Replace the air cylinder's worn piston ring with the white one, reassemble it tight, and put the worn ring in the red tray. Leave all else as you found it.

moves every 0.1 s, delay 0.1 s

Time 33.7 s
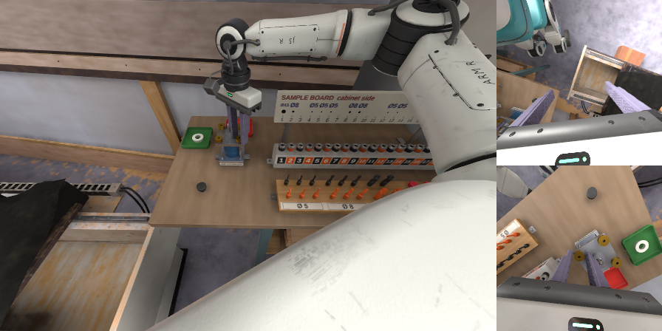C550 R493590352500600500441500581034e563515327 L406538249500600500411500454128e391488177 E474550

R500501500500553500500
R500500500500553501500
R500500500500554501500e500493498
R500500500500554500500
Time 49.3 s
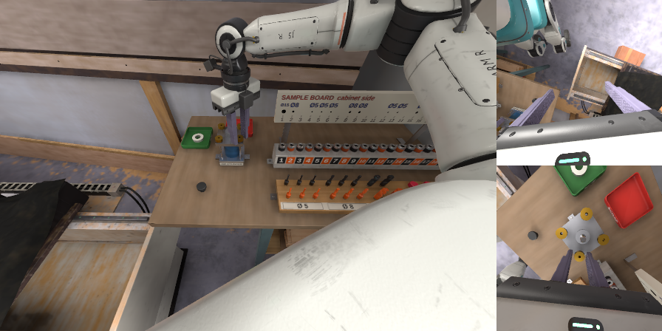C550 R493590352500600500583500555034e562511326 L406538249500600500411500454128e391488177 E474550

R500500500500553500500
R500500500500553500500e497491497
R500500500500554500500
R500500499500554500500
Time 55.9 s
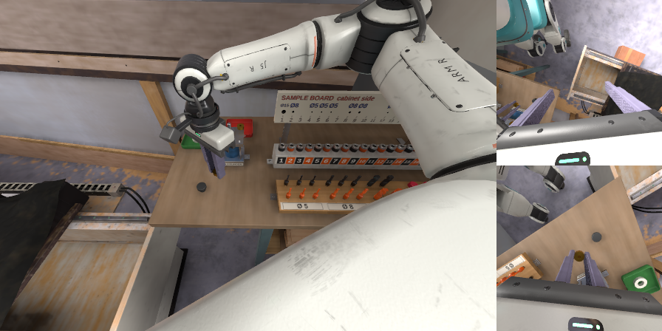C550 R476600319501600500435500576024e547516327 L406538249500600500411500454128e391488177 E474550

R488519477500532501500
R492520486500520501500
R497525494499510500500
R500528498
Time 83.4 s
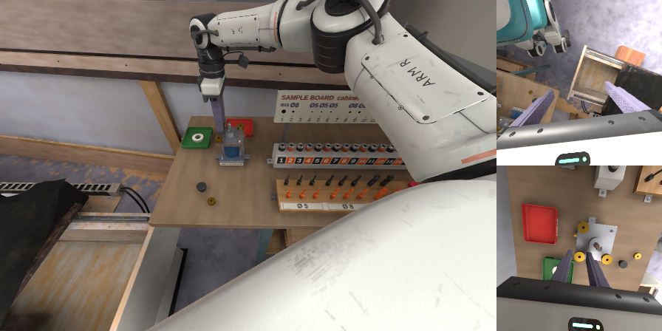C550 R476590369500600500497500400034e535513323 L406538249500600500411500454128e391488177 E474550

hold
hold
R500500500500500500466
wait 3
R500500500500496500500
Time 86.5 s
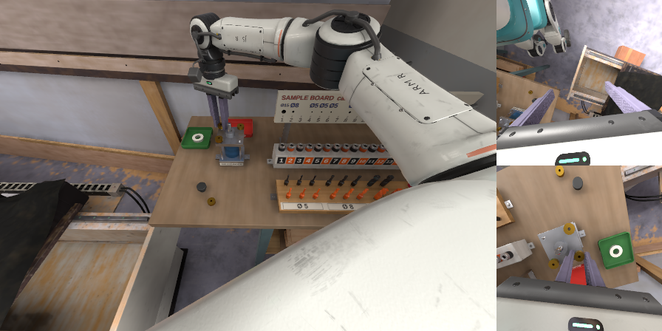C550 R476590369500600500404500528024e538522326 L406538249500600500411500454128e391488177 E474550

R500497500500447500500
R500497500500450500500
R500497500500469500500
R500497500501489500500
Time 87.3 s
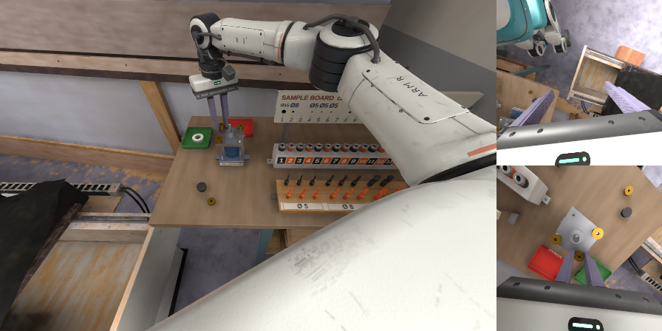C550 R476590369500600500412500452024e538523326 L406538249500600500411500454128e391488177 E474550

R500497500500500500510
hold
hold
hold
R500502499500504500500
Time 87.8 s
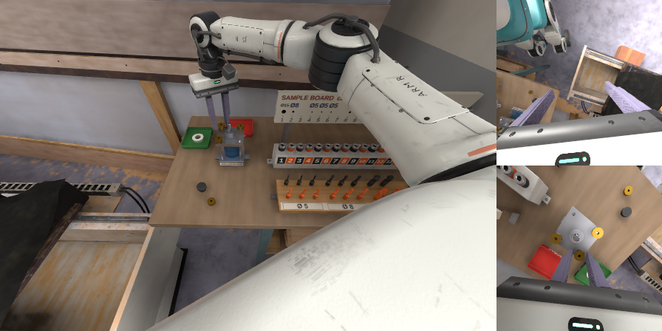C550 R476589369500600500412500452034e538522326 L406538249500600500411500454128e391488177 E474550

R501502499500522500500
R501501499500542500500
R500500500500551500500e498496499
R499501500500553500500
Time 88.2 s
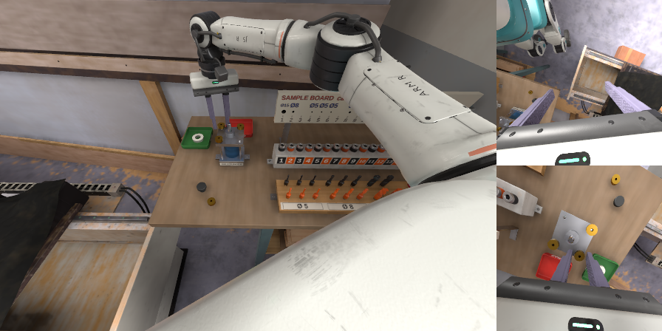C550 R476589369500600500400500493034e538521326 L406538249500600500411500454128e391488177 E474550

R500500500500554500500
R500500500500554500500
R500500500500553500500
R500501500500553500500
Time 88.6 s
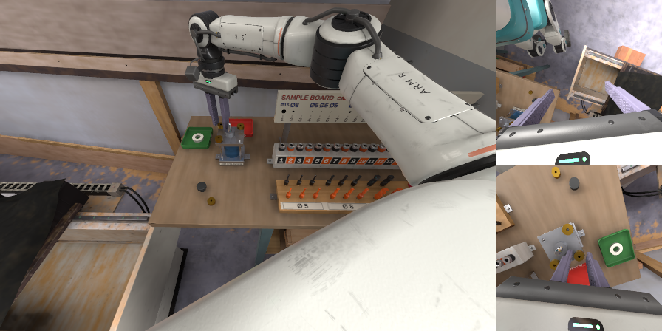C550 R476589369500600500426500567034e537520326 L406538249500600500411500454128e391488177 E474550

R500501500500553501500e500495500
R500500500500553501500
R501499500500553500500
R500500500500553500500
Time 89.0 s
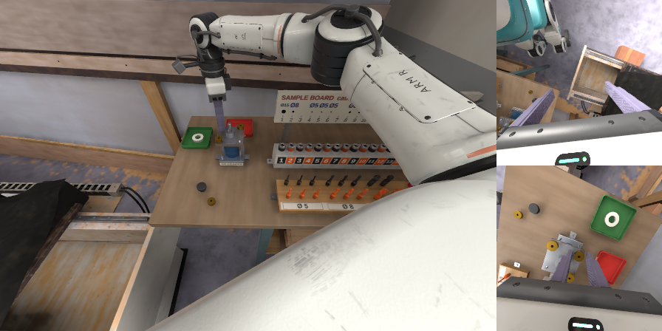C550 R476590369500600500497500600034e537519325 L406538249500600500411500454128e391488177 E474550

R500500500500553500500
R500500500500553500500
R500500500500553500500
R500501500500553500500
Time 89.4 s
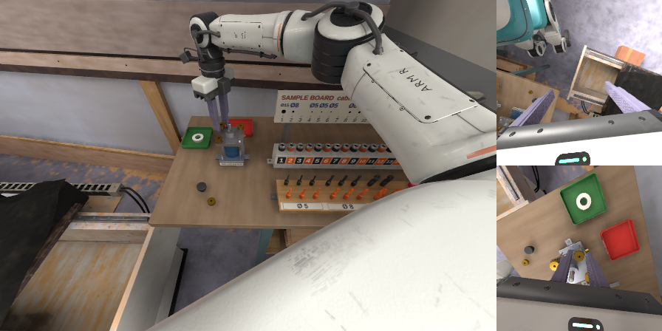C550 R476590369500600500570500572034e537518325 L406538249500600500411500454128e391488177 E474550

R500500500500553500500e499494498
R500500500501553500500
R499500500501553500500
R500501500500554500500
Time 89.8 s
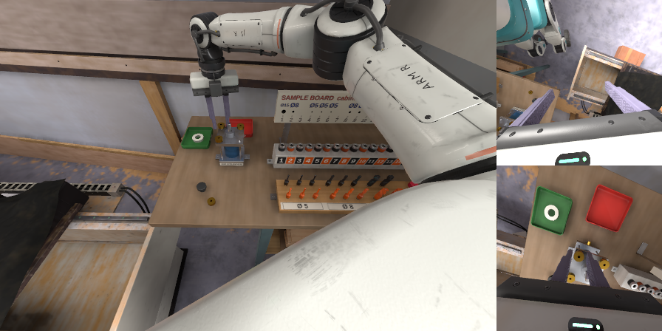C550 R476590369500600500600500499034e537516324 L406538249500600500411500454128e391488177 E474550

R500500500500554500500
R500500500500553500500
R500500500500553500500
R500500500500553500500
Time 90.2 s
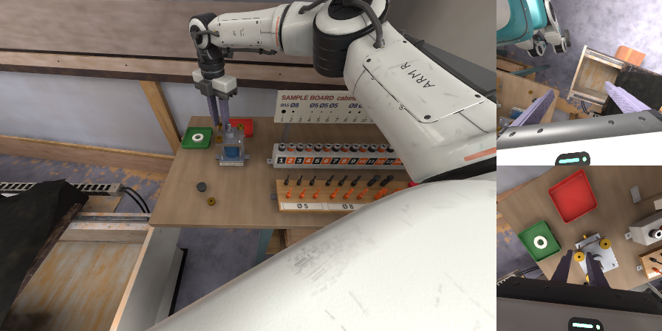C550 R476590369500600500569500427034e536515324 L406538249500600500411500454128e391488177 E474550

R500500500500553500500e499493496
R500500500500550500500
R500500500500531500500
hold
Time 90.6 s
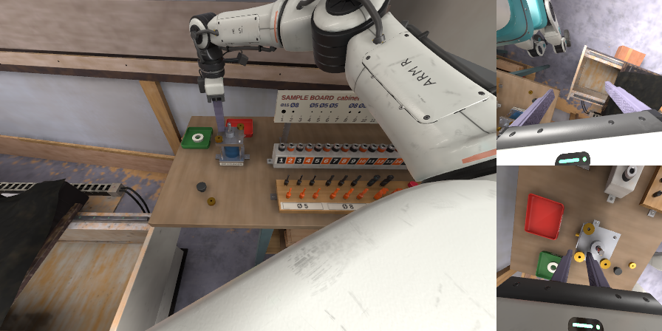C550 R476590369500600500499500400034e535513323 L406538249500600500411500454128e391488177 E474550

R501500500500501500500
hold
R500500500500500500466
hold
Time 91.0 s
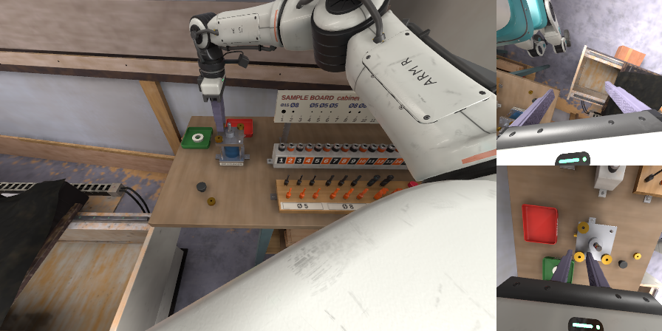C550 R476590369500600500498500400034e535513323 L406538249500600500411500454128e391488177 E474550

hold
hold
R500500500500496500500
R500500500500478500500
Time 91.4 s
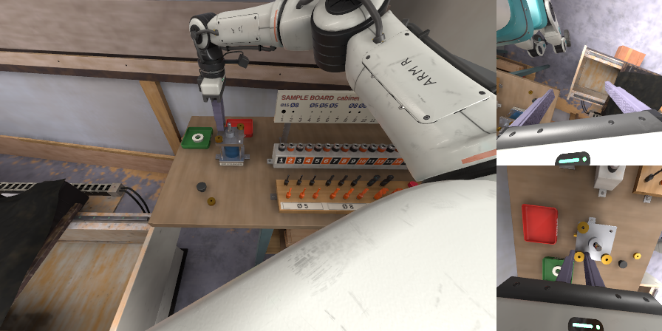C550 R476590369500600500498500400023e535513323 L406538249500600500411500454128e391488177 E474550

R500500500500458500500
R500500500500448500500
R500500500500447500500
R500500500500447500500
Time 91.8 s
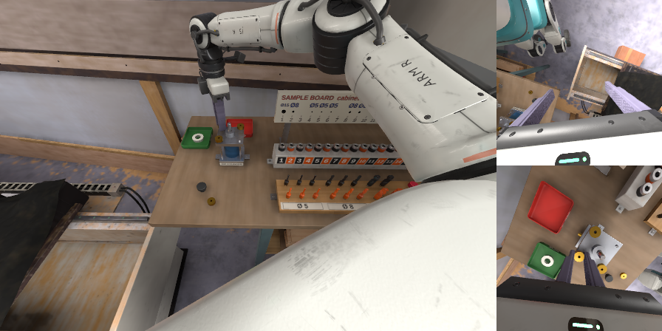C550 R476590369500600500557500418023e536515324 L406538249500600500411500454128e391488177 E474550

R500499500500447500500
R500499500500446500500
R500499500500446500500
R500499500500447500500
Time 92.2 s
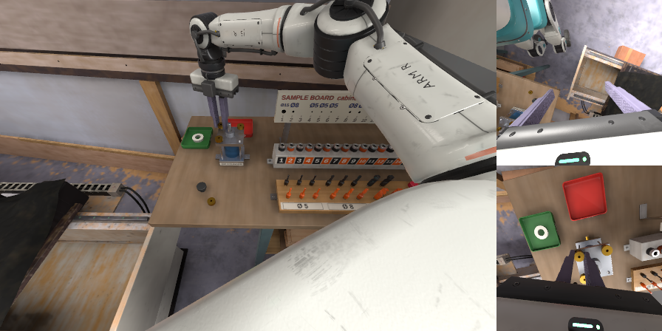C550 R476590369500600500599500485023e537517325 L406538249500600500411500454128e391488177 E474550

R500499500500447500500
R500499500500447500500
R500499500500447500500e499500500
R500499500500447500500
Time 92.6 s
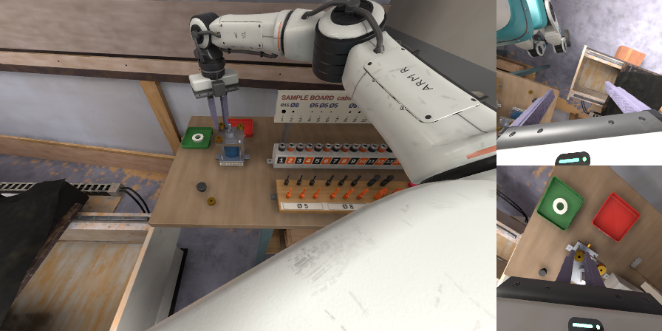C550 R476590369500600500580500560023e537518325 L406538249500600500411500454128e391488177 E474550

R500499500500447499500
R500499500500447500500
R500498500500446500500
R500498500500446500500
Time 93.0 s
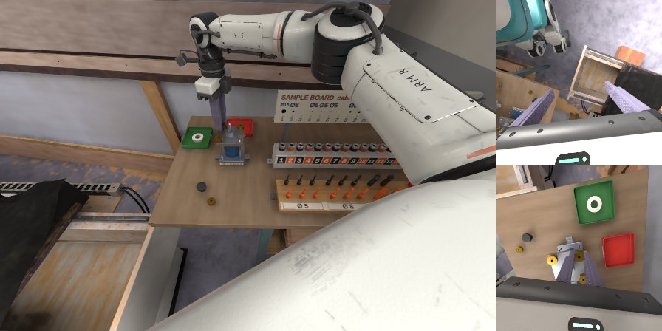C550 R476590369500600500512500599023e537519325 L406538249500600500411500454128e391488177 E474550

R500498500500447500500
R500498500500447500500
R500498500500447500500
R500498500500447500500
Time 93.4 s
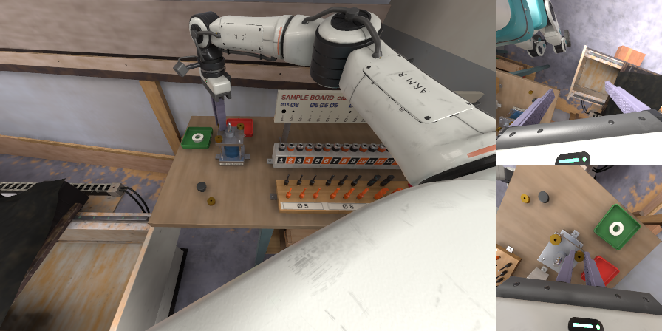C550 R476590369500600500437500577023e538521326 L406538249500600500411500454128e391488177 E474550

R500498500500447500500
R500498500500447500500
R500498500500446500500e499499500
R500500500500446500500
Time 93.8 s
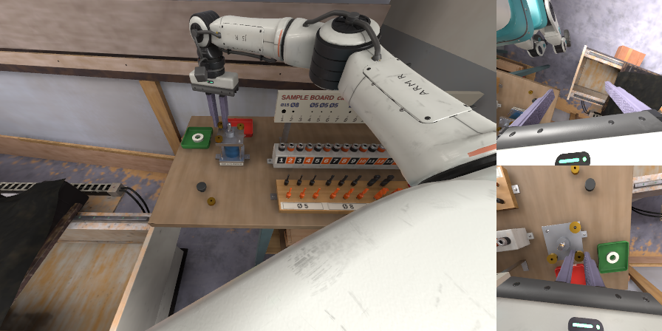C550 R476589369500600500400500508023e538521326 L406538249500600500411500454128e391488177 E474550

R500500500500451500500
R501501500500470500500
R500500500500489500500
hold
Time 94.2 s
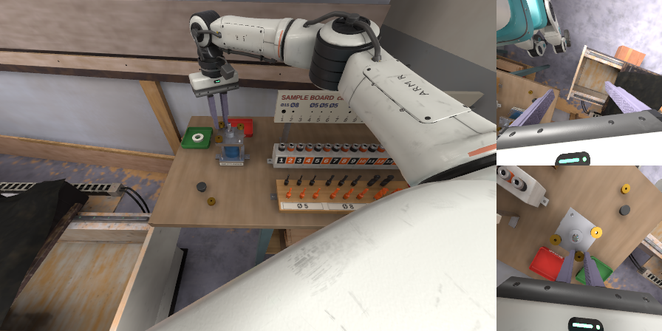C550 R476589369500600500412500453023e538522326 L406538249500600500411500454128e391488177 E474550

hold
R500491500
R500482499500501500500
R496480494500507500500
